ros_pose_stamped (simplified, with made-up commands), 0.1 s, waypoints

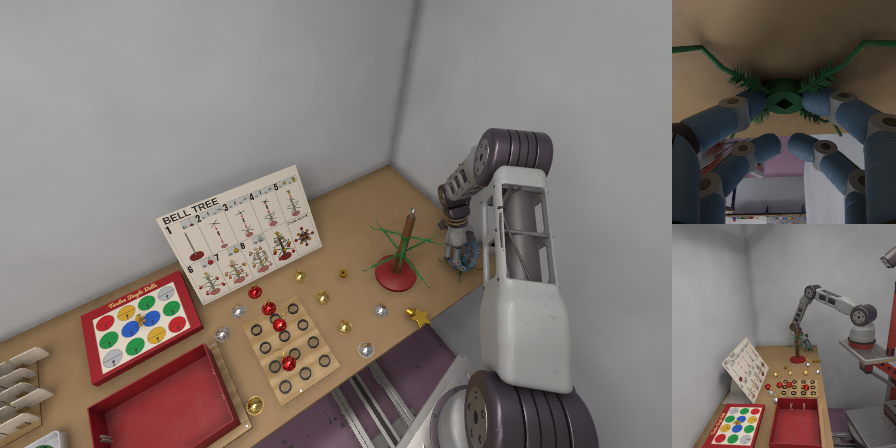R 439 -481 25, -50 15 -85, -29 -96 0, 23, tips 18 -19 147, 18 20 146, -18 10 144, -18 -10 144. Base. Camera 360 223 939, 43 -46 -78, -73 -68 0
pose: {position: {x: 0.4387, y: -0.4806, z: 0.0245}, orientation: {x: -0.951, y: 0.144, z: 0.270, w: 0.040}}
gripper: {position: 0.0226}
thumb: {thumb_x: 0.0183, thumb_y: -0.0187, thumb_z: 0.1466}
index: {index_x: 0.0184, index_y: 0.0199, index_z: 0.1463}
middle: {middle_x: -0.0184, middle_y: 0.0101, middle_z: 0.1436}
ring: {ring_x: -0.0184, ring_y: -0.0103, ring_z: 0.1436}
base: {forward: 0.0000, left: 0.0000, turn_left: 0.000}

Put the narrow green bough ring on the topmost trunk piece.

pose: {position: {x: 0.4390, y: -0.4803, z: 0.0249}, orientation: {x: -0.951, y: 0.144, z: 0.269, w: 0.041}}
gripper: {position: 0.0076}
thumb: {thumb_x: 0.0183, thumb_y: -0.0138, thumb_z: 0.1453}
index: {index_x: 0.0184, index_y: 0.0147, index_z: 0.1452}
middle: {middle_x: -0.0184, middle_y: 0.0143, middle_z: 0.1453}
ring: {ring_x: -0.0184, ring_y: -0.0131, ring_z: 0.1448}
base: {forward: -0.0006, left: 0.0002, turn_left: 0.000}
